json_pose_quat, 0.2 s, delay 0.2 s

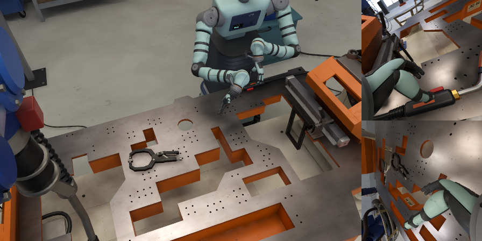R 672 -345 186, 83 -55 6, -23 -43 -87, 80, tips 13 -7 104, 18 85 105, 3 86 105. L 434 -52 94, -5 -35 -94, -95 -26 15, 47, tips 12 -9 104, 18 -69 105, 3 -69 105. Base. Camera 1757 -837 1435, -65 15 -75, 29 95 -6
{"right": {"position": [0.672, -0.345, 0.186], "rotation": [0.173, -0.465, 0.504, -0.707], "gripper": 0.080, "thumb": [0.013, -0.007, 0.104], "index": [0.018, 0.085, 0.105], "middle": [0.003, 0.086, 0.105]}, "left": {"position": [0.434, -0.052, 0.094], "rotation": [0.158, 0.789, -0.588, 0.084], "gripper": 0.047, "thumb": [0.012, -0.009, 0.104], "index": [0.018, -0.069, 0.105], "middle": [0.003, -0.069, 0.105]}, "base": [0.000, 0.000, 0.000]}

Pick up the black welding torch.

{"right": {"position": [0.627, -0.269, 0.161], "rotation": [0.273, -0.181, 0.674, -0.662], "middle": [0.003, 0.085, 0.105]}, "left": {"position": [0.422, -0.001, 0.094], "rotation": [0.203, 0.763, -0.607, 0.087], "gripper": 0.037, "thumb": [0.013, -0.014, 0.104], "index": [0.018, -0.066, 0.105], "middle": [0.003, -0.067, 0.105]}}
